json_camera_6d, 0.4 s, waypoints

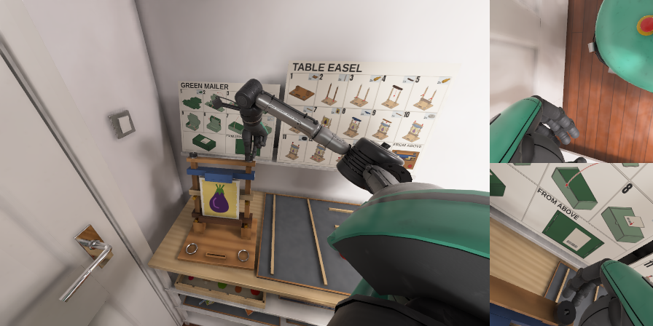R 16 -27 586, -6 95 30, 30 -27 92, 31, tips 13 23 124, 24 70 126, 5 67 125, -10 43 56, -22 42 51. L -301 980 253, 26 95 -16, 51 -28 -81, 25, tips 15 -27 124, 21 -67 126, 4 -66 125, -12 -68 122, -27 -70 109. Base. Head -36 31. Camera 1451, 1 -85 -53
{"right": {"position": [0.016, -0.027, 0.586], "rotation": [-0.954, -0.142, 0.266, 0.296, -0.271, 0.916], "gripper": 0.031, "thumb": [0.013, 0.023, 0.124], "index": [0.024, 0.070, 0.126], "middle": [0.005, 0.067, 0.125], "ring": [-0.010, 0.043, 0.056], "little": [-0.022, 0.042, 0.051]}, "left": {"position": [-0.301, 0.980, 0.253], "rotation": [0.819, -0.124, 0.561, 0.514, -0.277, -0.812], "gripper": 0.025, "thumb": [0.015, -0.027, 0.124], "index": [0.021, -0.067, 0.126], "middle": [0.004, -0.066, 0.125], "ring": [-0.012, -0.068, 0.122], "little": [-0.027, -0.070, 0.109]}, "base": [0.000, 0.000, 0.000], "head": [-0.627, 0.542]}

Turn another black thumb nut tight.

{"right": {"position": [0.017, -0.026, 0.587], "rotation": [-0.999, -0.042, 0.011, 0.023, -0.298, 0.954], "gripper": 0.031, "thumb": [0.014, 0.024, 0.124], "index": [0.024, 0.070, 0.126], "middle": [0.006, 0.069, 0.125], "ring": [-0.010, 0.041, 0.064], "little": [-0.022, 0.040, 0.057]}, "left": {"position": [-0.301, 0.980, 0.253], "rotation": [0.819, -0.124, 0.561, 0.514, -0.277, -0.812], "gripper": 0.025, "thumb": [0.015, -0.026, 0.124], "index": [0.021, -0.067, 0.125], "middle": [0.004, -0.066, 0.125], "ring": [-0.012, -0.068, 0.122], "little": [-0.027, -0.070, 0.109]}, "base": [0.000, 0.000, 0.000], "head": [-0.625, 0.542]}
